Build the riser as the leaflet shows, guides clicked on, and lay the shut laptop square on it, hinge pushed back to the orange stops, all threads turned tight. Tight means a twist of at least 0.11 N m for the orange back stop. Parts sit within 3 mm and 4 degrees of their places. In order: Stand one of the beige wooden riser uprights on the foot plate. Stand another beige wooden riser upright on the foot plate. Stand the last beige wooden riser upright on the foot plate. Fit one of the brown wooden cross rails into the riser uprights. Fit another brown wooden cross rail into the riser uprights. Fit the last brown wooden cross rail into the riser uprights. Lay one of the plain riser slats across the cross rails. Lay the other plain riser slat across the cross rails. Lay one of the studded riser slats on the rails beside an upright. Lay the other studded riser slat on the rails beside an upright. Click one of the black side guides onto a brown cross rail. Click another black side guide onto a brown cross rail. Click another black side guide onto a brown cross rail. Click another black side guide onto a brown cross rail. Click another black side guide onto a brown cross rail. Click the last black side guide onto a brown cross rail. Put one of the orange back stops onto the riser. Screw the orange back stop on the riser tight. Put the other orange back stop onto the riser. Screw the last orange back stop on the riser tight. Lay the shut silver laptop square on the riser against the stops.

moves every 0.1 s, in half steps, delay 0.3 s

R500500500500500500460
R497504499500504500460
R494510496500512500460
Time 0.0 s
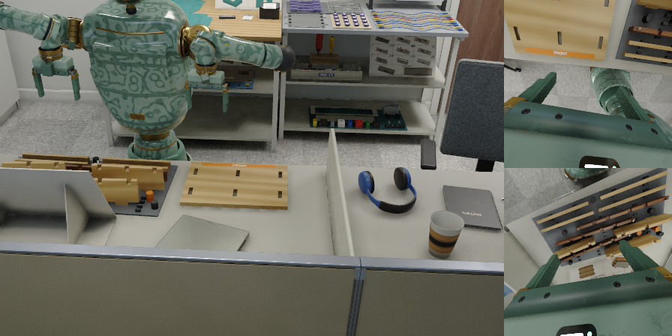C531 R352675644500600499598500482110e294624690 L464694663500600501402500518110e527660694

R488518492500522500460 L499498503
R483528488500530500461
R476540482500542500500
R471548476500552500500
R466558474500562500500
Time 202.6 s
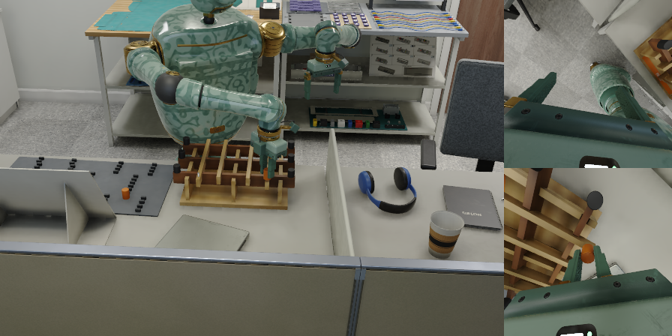C531 R515716600500600500549501413022e443653612 L562694694499600501411500455110e593660756

R500500500498608501500
R500500500497608499500e497520497
R500500500497608499500
R500500500498608501500
R500500500498608501500
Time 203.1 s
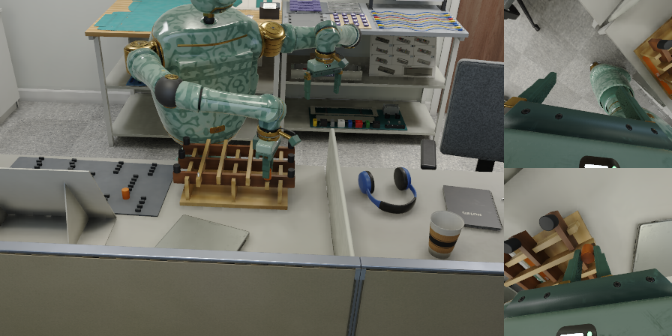C531 R515716600500600501444501417022e443656611 L562694694499600501411500455110e593660756

R500500500498608501500
R500500500498610501500
R500500500498610501500
R498500501498608501500
R498500501500608500500
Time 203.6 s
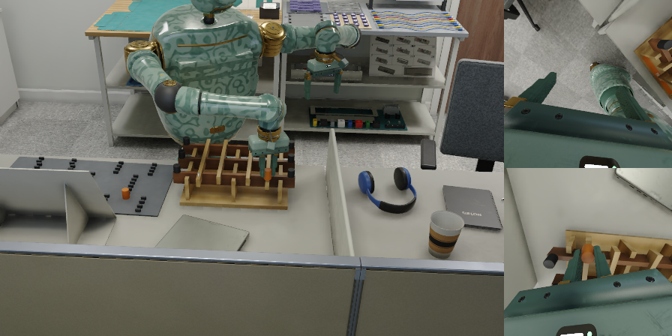C531 R515716600500600500400500493022e443660612 L562694694499600501411500455110e593660756

R500500500499608498500e501526502
R500500500498608501500
R498500501500608500500
R498500501500608500500
R498500501500608500500
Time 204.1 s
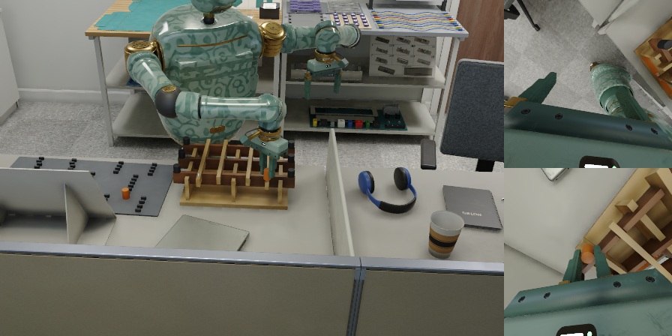C531 R515717600500600500441500581022e443665612 L562694694499600501411500455110e593660756

R499500503500602500500
R499500503500564500500
hold
R499500503500504500500
hold
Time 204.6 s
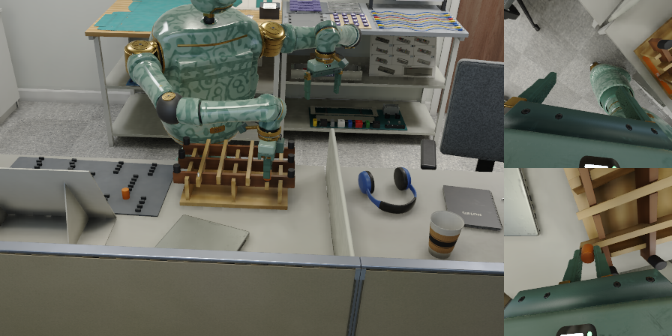C531 R515717600500600500531500595022e443669613 L562694694499600501411500455110e593660756

hold
R500500500500498500510
R500500500500500500508
hold
R498498501
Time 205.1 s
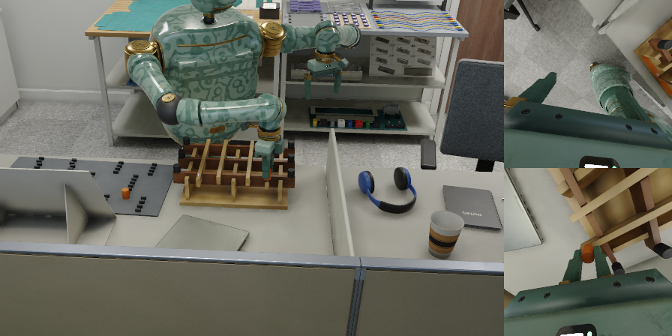C531 R515717600500600500535500594022e443670613 L562694694499600501411500455110e593660756

R498498501500492500500
R498498501500454500500
R500498500503414501500
R500498500503396501500
R501498502500392500500
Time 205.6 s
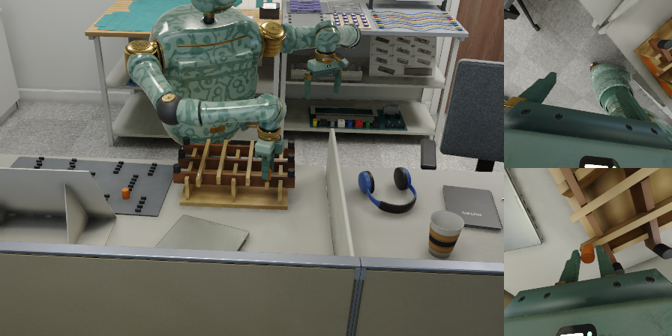C531 R515717600500600500529500596030e443669613 L562694694499600501411500455110e593660756

R498498501499392498500
R498498501502392499500
R500498500502392499500
R501498502500392500500
R498500501500392500500e497490499
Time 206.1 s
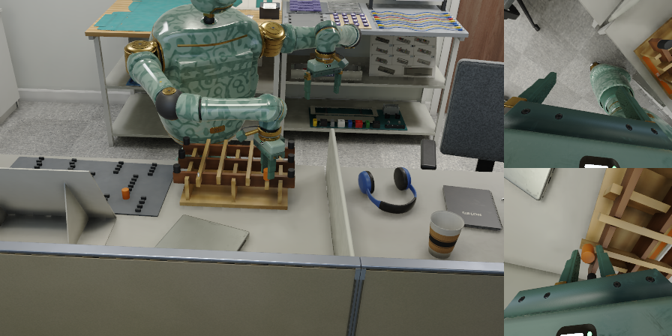C531 R515717600500600500438500578030e443663612 L562694694499600501411500455110e593660756

R498500501500392500500
R500500500502392499500
R500498500500392500500
R501498502500392500500
R499498503502392499500
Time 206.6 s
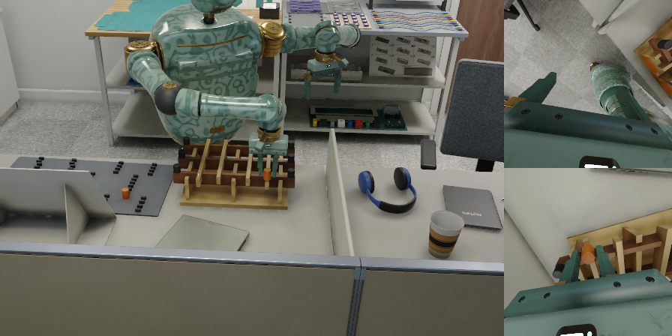C531 R515717600500600500401500490030e443659611 L562694694499600501411500455110e593660756

R498498501502392499500
R497498499500392500500
R500498500500392500500
R500498500502392499500
R498498501502392499500
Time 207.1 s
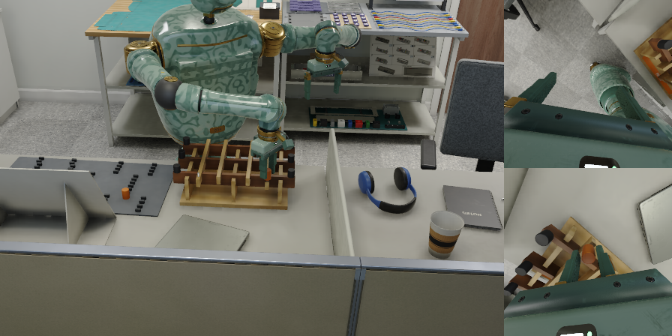C531 R515717600500600500455500411030e443655612 L562694694499600501411500455110e593660756

R498498501500392500500
R498500501500392500500e500496500
R500500500502392499500
R500500500502392499500
R498498501500392500500
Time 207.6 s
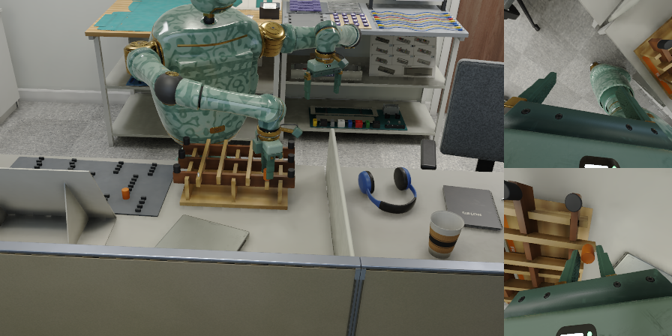C531 R515717600500600500551500414030e443652612 L562694694499600501411500455110e593660756

R498498501500392500500
R500498500500398500500
R500498500501436502500
R498498501501476502500
hold
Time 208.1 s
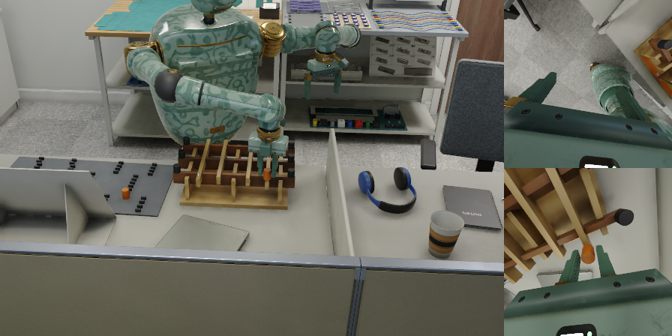C531 R515717600500600500600500496030e444650612 L562694694499600501411500455110e593660756

hold
R500500500500502500486
hold
hold
hold
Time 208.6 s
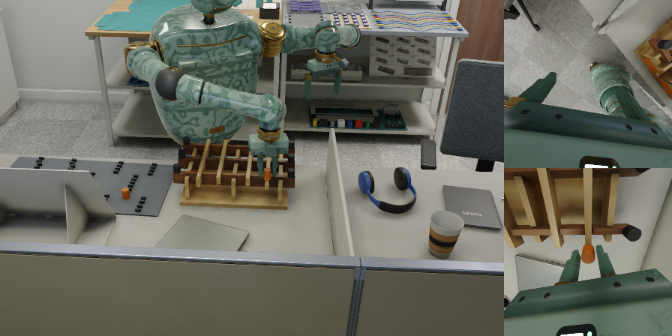C531 R514717600499600500599501516028e444650612 L562694694499600501411500455110e593660756

R499500503500508500500
R499500503499544498500
R499500503499584498500
R499500503500604500500
R501500502500608500500
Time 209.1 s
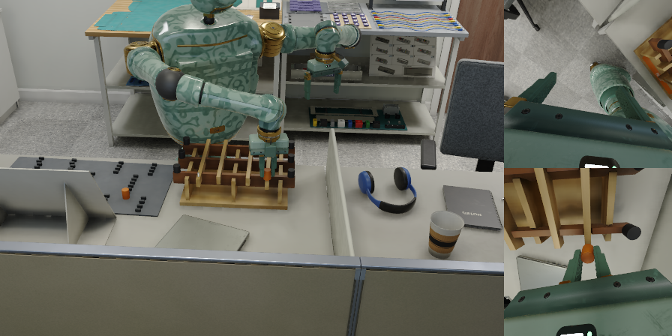C531 R515717600500600500600500502022e444650612 L562694694499600501411500455110e593660756

R501500502498608501500e497516499
R499500503498608501500
R498500501498608501500
R500500500497608499500
R500500500497610499500
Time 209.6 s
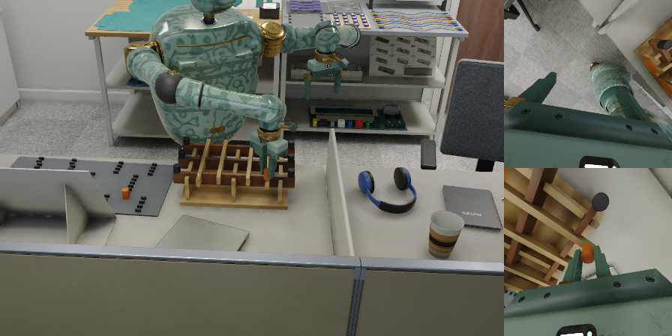C531 R515717600500600500549500413022e443653612 L562694694499600501411500455110e593660756

R500500500498610501500
R500500500498608501500
R500500500498608501500
R500500500497608499500
R500500500497608499500
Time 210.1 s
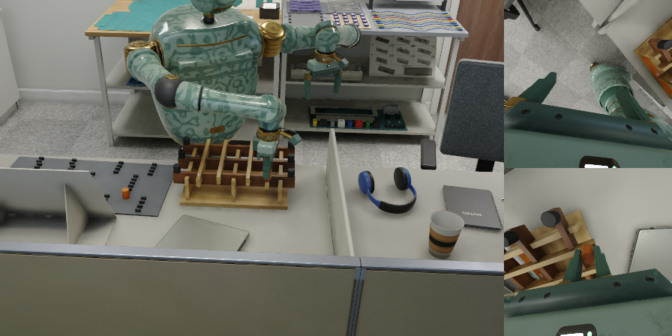C531 R515717600500600500461500408022e443655612 L562694694499600501411500455110e593660756

R500500500498608501500e500520500
R500500500498608501500
R500500500498608501500
R500500500498608501500
R498500501498608501500
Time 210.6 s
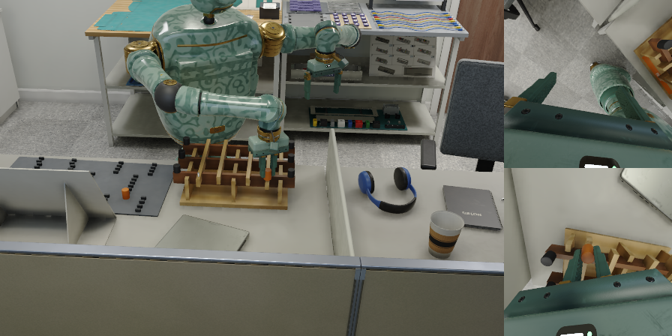C531 R515717600500600500401500483022e443660611 L562694694499600501411500455110e593660756

R498500501499608498500
R500500500499608498500
R500500500498608501500
R500500500498608501500
R498500501500608500500
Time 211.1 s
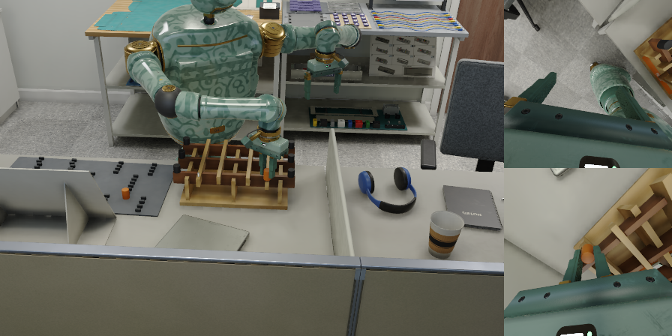C531 R515717600501600500433500574022e442664612 L562694694499600501411500455110e593660756

R498500501500608500500e503526505
R499500503500602500500
R499500503500564500500
R498500501500524500500
hold
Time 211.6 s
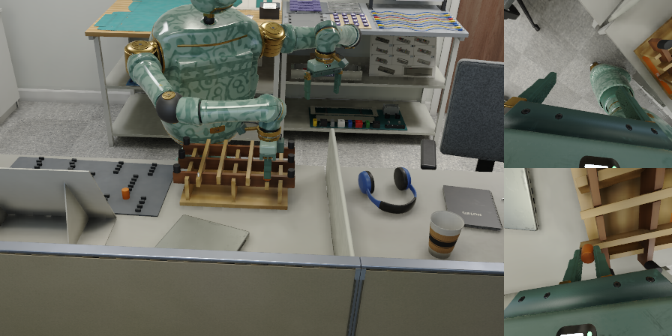C531 R515717600500600500525500597022e443669613 L562694694499600501411500454110e593660756

hold
R500500500500498500510
R500500500500500500509
hold
hold
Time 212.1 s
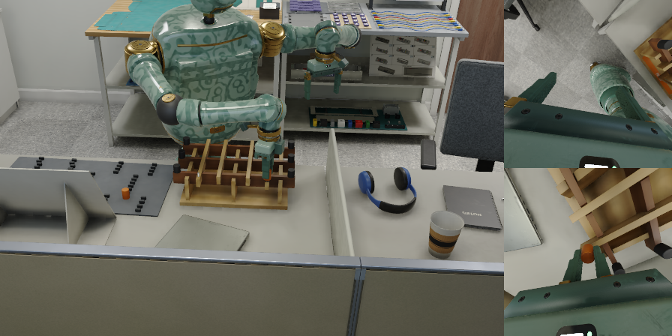C531 R515717600500600500535500594026e443670613 L562694694499600501411500455110e593660756

R499498503500492500500
R499498503500454500500
R498498501500414500500
R500498500500396500500
R500498500500392500500
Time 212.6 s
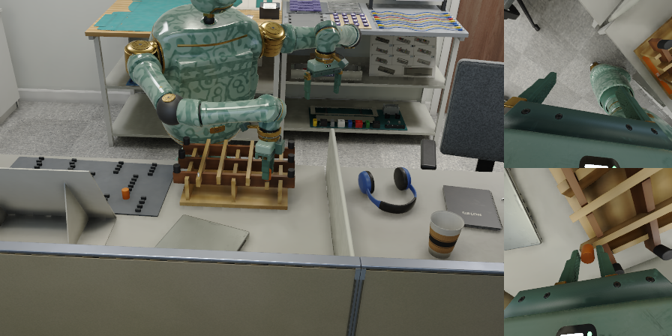C531 R515717600500600500522500598031e443669613 L562694694499600501411500455110e593660756

R500498500501392502500
R500498500503392501500
R501498502502392499500
R498500501502392499500
R498498501500392500500
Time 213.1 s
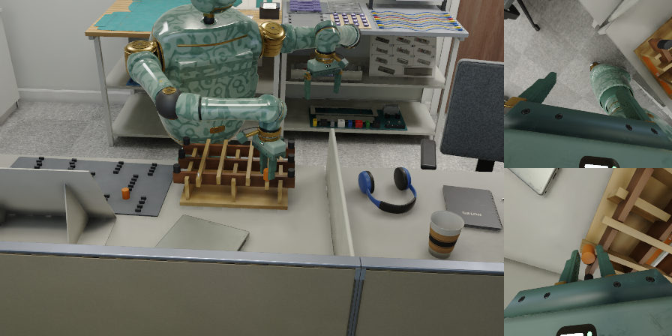C531 R515717600499600500430500572031e443663612 L562694694499600501411500455110e593660756

R498498501500392500500
R500498500502392499500
R500498500502392499500
R498500501502392499500e497494499
R498500501500392500500
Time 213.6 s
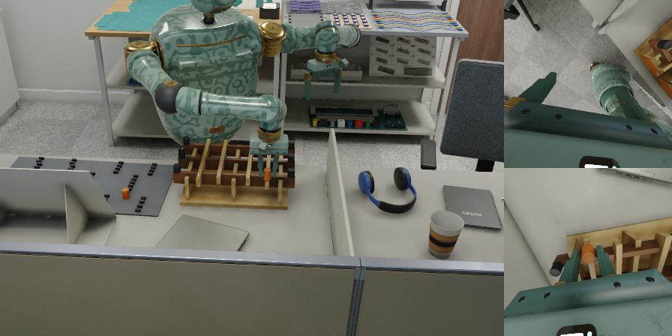C531 R515717600500600500402500480031e443659612 L562694694499600501411500455110e593660756

R498498501500392500500
R501498502502392499500
R501498502502392499500
R498498501502392499500
R498498501502392499500
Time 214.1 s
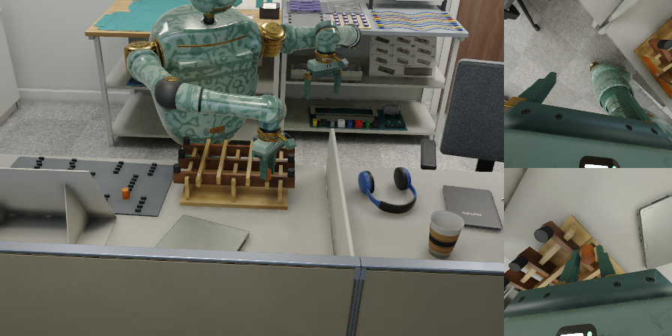C531 R515717600500600500464500407031e443656612 L562694694499600501411500455110e593660756

R497498499500392500500
R500500500500392500500
R500500500502392499500
R498498501502392499500
R498498501502392499500
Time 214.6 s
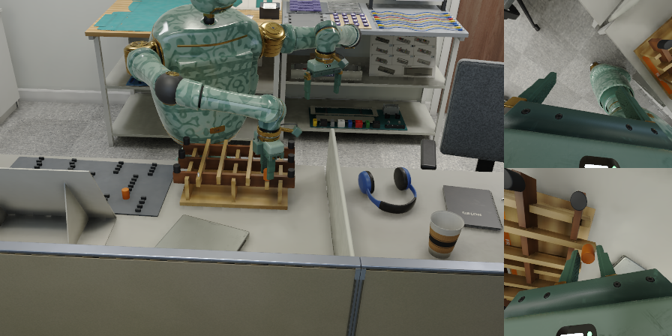C531 R515717600500600500559500420031e444652612 L562694694499600501411500455110e593660756

R498500501500392500500
R500498500500398500500
R500498500500436500500
R500498500500476500500
hold
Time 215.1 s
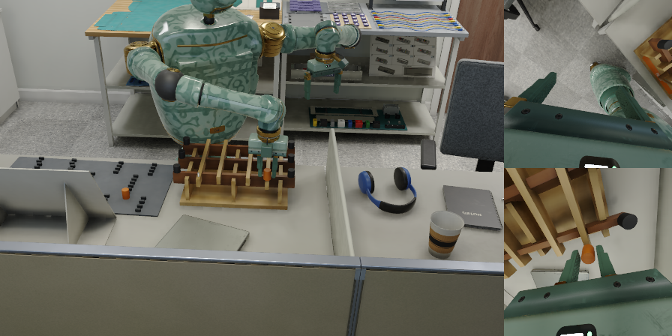C531 R515717600500600500600500505031e444650612 L562694694499600501411500455110e593660756

hold
hold
hold
R498500501500500500485
hold
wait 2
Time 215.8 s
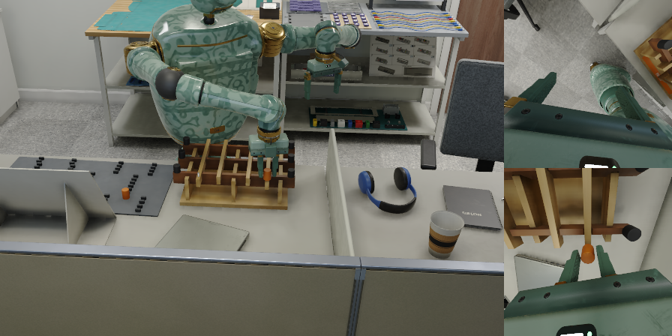C531 R515717600500600500599500516031e444649612 L562694694499600501411500455110e593660756

R498500501500524500500
R498500501500568500500e499512498
R499500503500598500500
R498500501500608500500
R498500501500608500500
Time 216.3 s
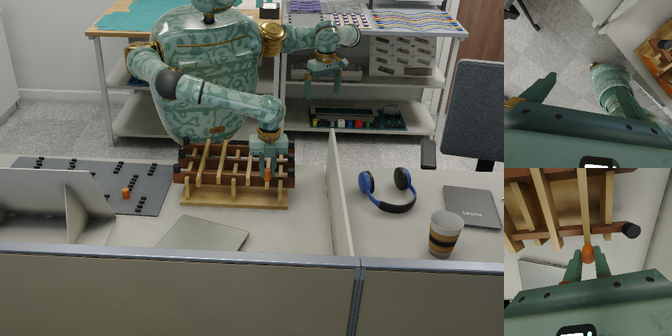C531 R515717600500600500600500493022e444650612 L562694694499600501411500455110e593660756

R501500502498608501500
R501500502498608501500
R501500502498608501500
R500500500498608501500
R500500500497608499500
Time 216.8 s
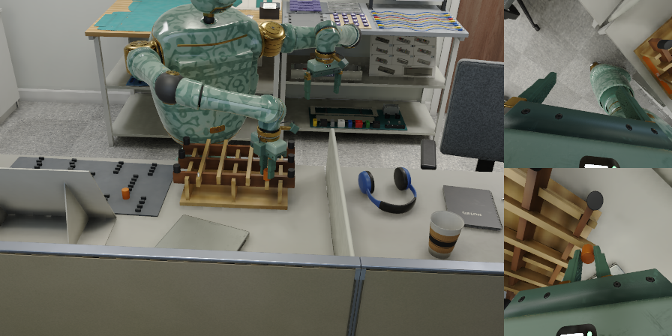C531 R515717600500600500548500412022e444653612 L562694694499600501411500455110e593660756

R498500501497608499500e494518496
R498500501498608501500
R500500500498610501500
R500500500498608501500
R500500500498608501500
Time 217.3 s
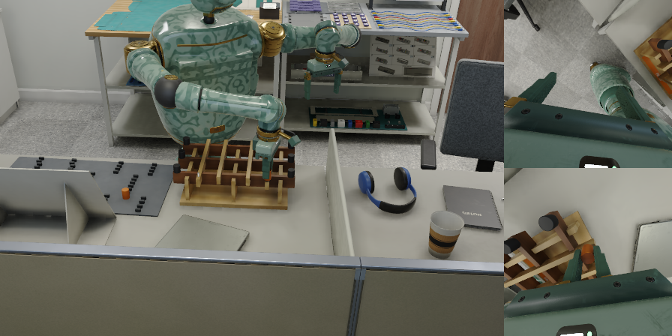C531 R515717600500600500452500412022e443656612 L562694694499600501411500455110e593660756

R500500500498608501500
R500500500498608501500
R500500500499608498500
R498500501499608498500
R498500501498608501500e500522500
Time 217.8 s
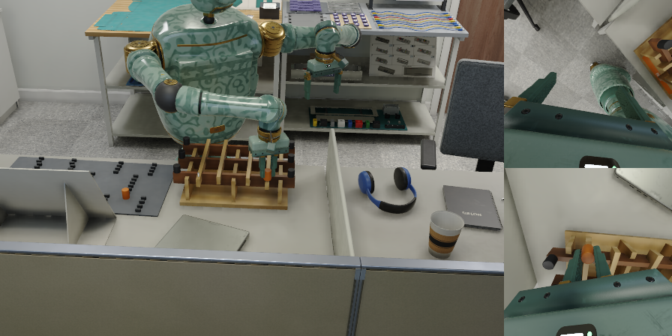C531 R515717600500600500400500493022e443659612 L562694694499600501411500455110e593660756

R501500502498608501500
R501500502500610500500
R498500501500608500500
R498500501500608500500
R501500502500608500500
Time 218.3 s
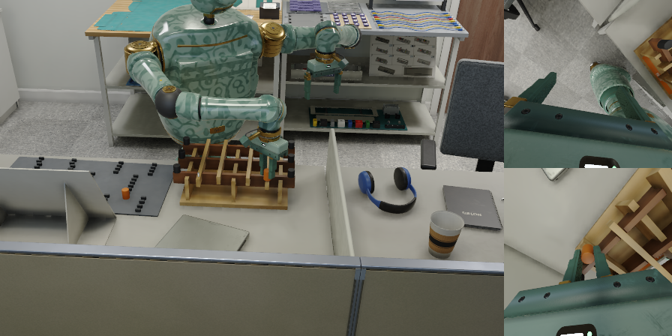C531 R515717600500600500441500581022e443664612 L562694694499600501411500455110e593660756

R501500502500608500500
R498500501500584500500
R498500501500542500500
hold
hold
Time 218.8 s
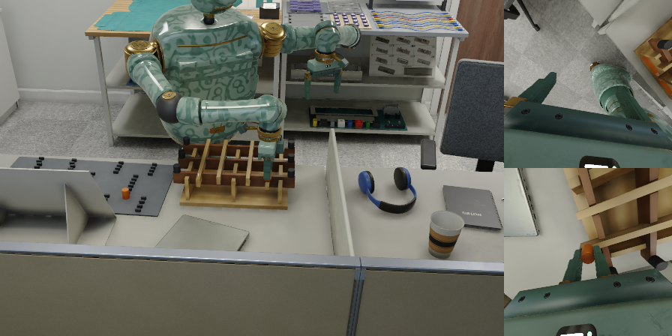C531 R515717600500600500530500595022e443669612 L562694694499600501411500455110e593660756

R498500501500500500510
R498500501500500500508
hold
hold
R500498500500492500500
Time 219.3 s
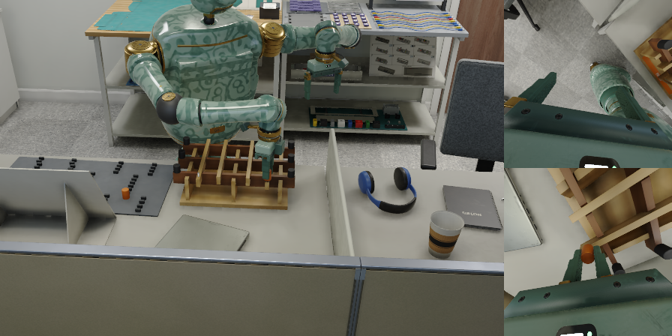C531 R515717600500600500535500594029e443669612 L562694694499600501411500455110e593660756

R500498500500456500500
R500498500500416500500
R501498502500396500500
R499498503502392499500
R498498501502392499500
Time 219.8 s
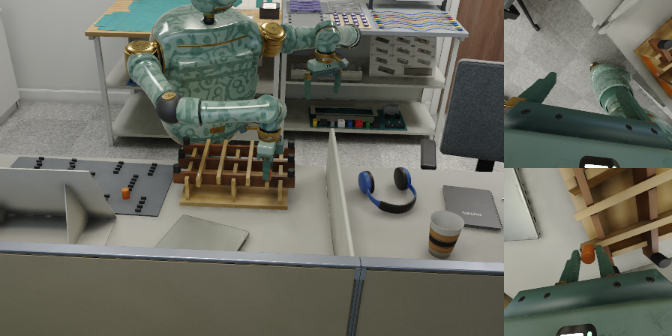C531 R515717600500600500504500600030e443667612 L562694694499600501411500455110e593660756

R498500501500392500500e499488498
R500500500500390500500
R501498502500390500500
R501498502500392500500
R498498501500392500500
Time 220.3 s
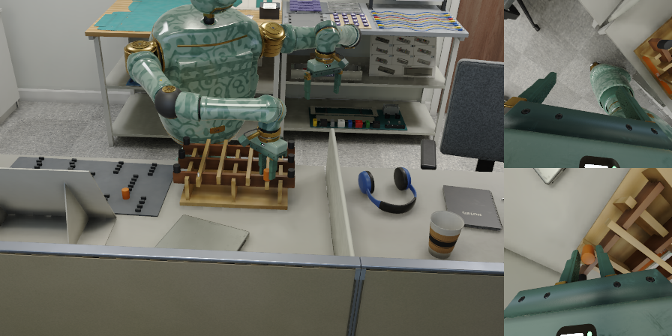C531 R515717600500600500412500548030e443663612 L562694694499600501411500455110e593660756

R498498501502392499500
R500498500502392499500
R500500500500392500500
R498498501500392500500
R498498501500392500500
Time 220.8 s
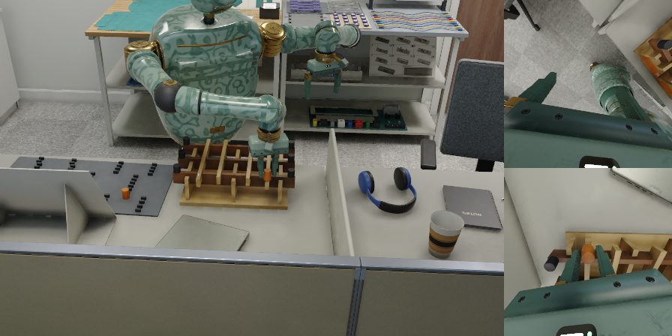C531 R515717600500600500408500461030e443658611 L562694694499600501411500455110e593660756

R498498501500392500500
R500500500502392499500e498496501
R498500501503392501500
R498500501500392500500
R500498500500392500500
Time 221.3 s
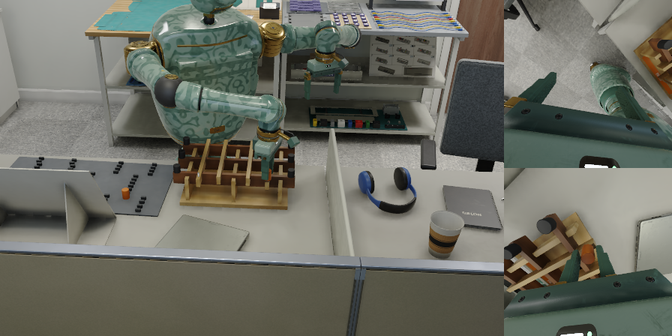C531 R515717600500600500484500401030e443655612 L562694694499600501411500455110e593660756

R500498500502392499500
R498498501502392499500
R498498501500392500500
R500498500500392500500
R500498500502392499500
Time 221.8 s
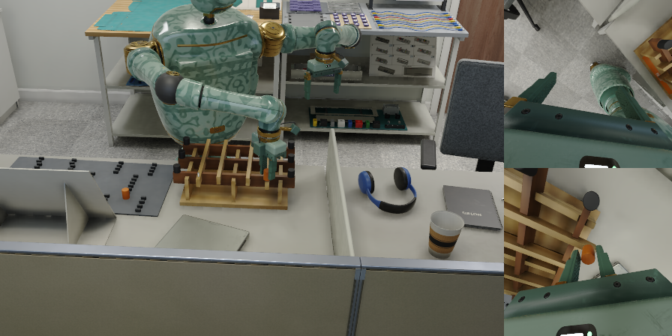C531 R515717600500600500574500433030e443652612 L562694694499600501411500455110e593660756

R498500501503400501500
R498498501500436500500
hold
hold
hold
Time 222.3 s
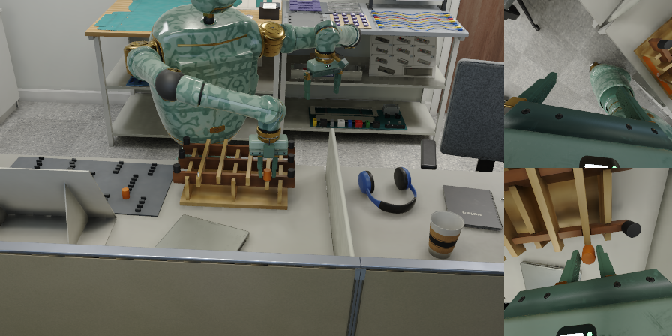C531 R515717600500600500599500514030e444650612 L562694694499600501411500455110e593660756

R500500500500500500486
hold
hold
hold
R498500501500524500500
R498500501500566500500
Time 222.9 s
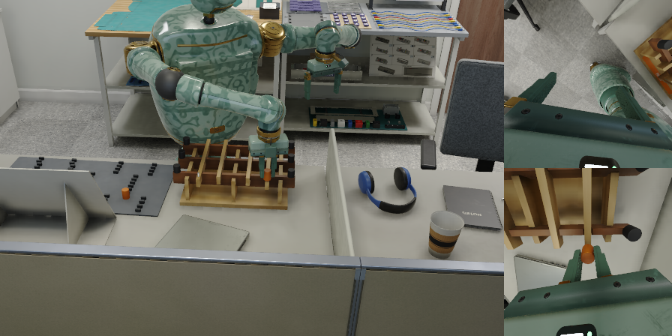C531 R515717600500600500599500515022e444650612 L562694694499600501411500455110e593660756

R499500503500598500500
R499500503500608500500e498518496
R499500503498608501500
R500500500498608501500
R500500500498608501500
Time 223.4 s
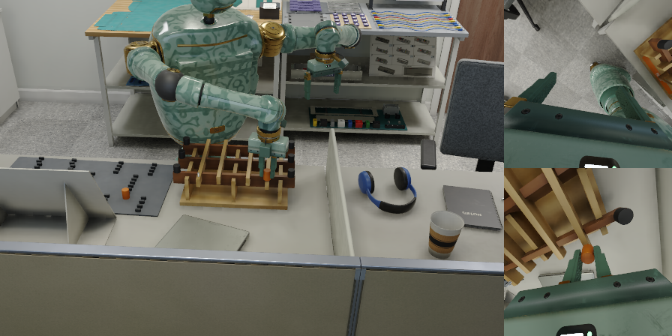C531 R515717600500600500589500455022e443651612 L562694694499600501411500455110e593660756

R500500500497608499500
R500500500497608499500
R498500501498608501500
R500500500498608501500
R500500500498608501500
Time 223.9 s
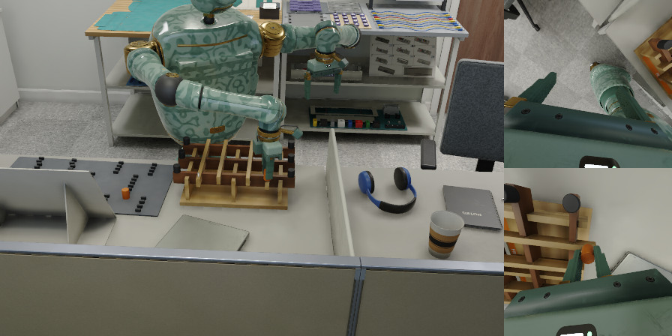C531 R515717600500600500511500401022e443654612 L562694694499600501411500455110e593660756

R500500500497610499500
R500500500497610499500
R500500500498608501500
R500500500498608501500
R500500500498608501500e500520500
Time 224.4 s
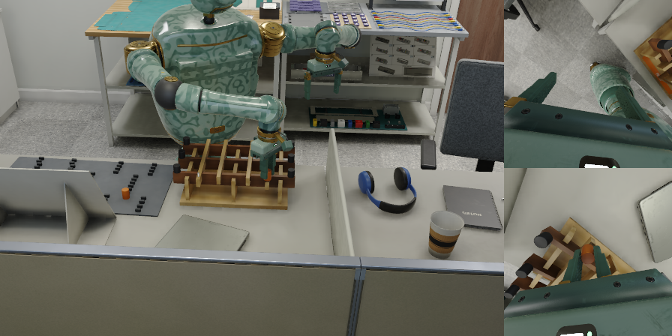C531 R515717600500600500421501438022e443657611 L562694694499600501411500455110e593660756

R498500501498608501500
R498500501498608501500
R500500500500608500500
R500500500500608500500
R500500500498608501500
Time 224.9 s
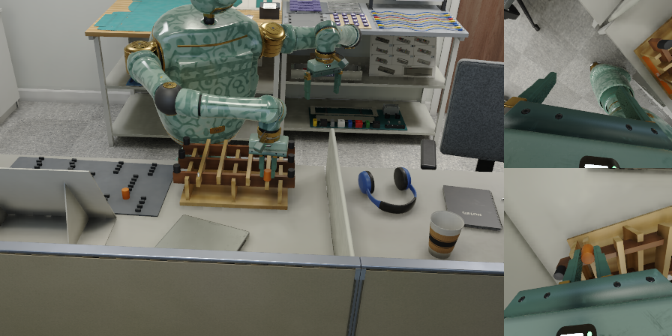C531 R515717600500600500405500533022e443661611 L562694694499600501411500455110e593660756

R501500502498608501500
R499500503499610498500
R498500501499610498504
R498500501500610500500e503526505
R501500502500586500500
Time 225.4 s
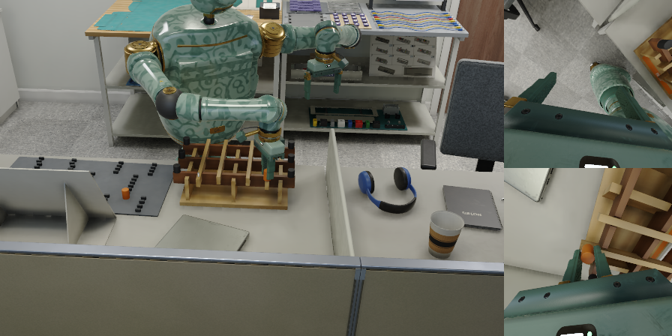C531 R515717600500600500476500597022e443666612 L562694694499600501411500455110e593660756

R501500502500544500500
hold
hold
hold
R497500503498500501504
